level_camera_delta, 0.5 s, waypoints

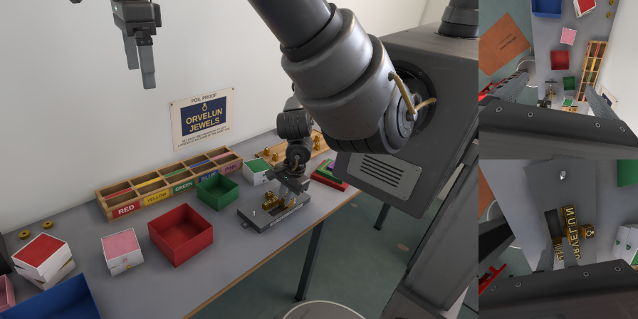R 178 641 737, -7 99 8, -65 -10 75, 17. L -178 177 551, 0 100 0, -49 0 87, 110. Base. Camera 703, 2 55 83, 100 -4 0

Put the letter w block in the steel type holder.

R502506501500501500483 L500500500 B500500500
